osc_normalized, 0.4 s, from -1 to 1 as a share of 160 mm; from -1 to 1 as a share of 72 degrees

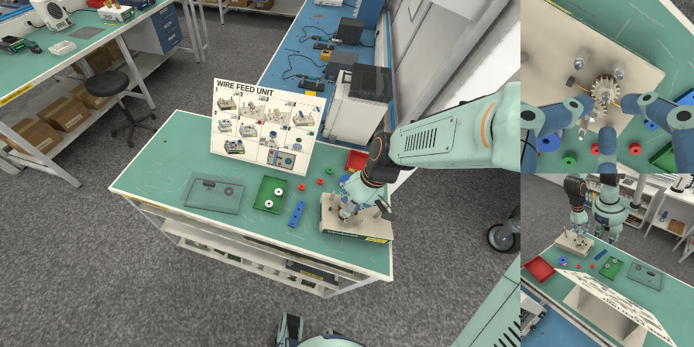R 398 62 948, 0 1 -100, -13 99 1, 29, tips 0 -22 147, 20 11 147, -19 11 147. Base. Camera 41 232 1525, 55 18 -82, 31 -95 0

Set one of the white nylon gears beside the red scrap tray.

[0.003, -0.013, -0.021, 0.001, 0.000, 0.004, 0.60, 0.000, 0.000, 0.000, 0.000, 0.000, 0.000, 0.000, 0.000, 0.000, 0.000, 0.000, 0.000]
